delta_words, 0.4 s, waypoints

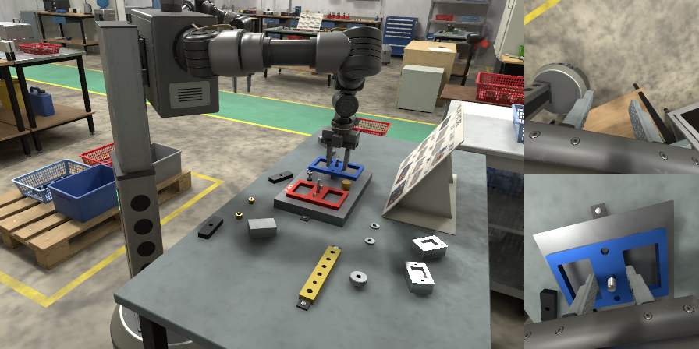R 263 508 1136, 0 100 1, 89 0 -46, 44. L -84 421 1784, 0 100 0, 92 0 39, 55. Base. Camera 1422, 1 44 90, 100 -3 0

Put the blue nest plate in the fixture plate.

R down 17 close 10 L right 0 B500500500
